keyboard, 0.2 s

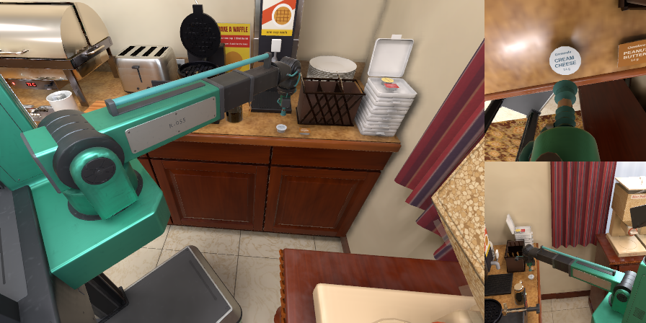R 170 526 853, 0 100 0, 100 0 -5, 40. Camera 1474, 0 68 73, 100 0 0

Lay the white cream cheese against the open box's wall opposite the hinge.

> f17 s1 x40
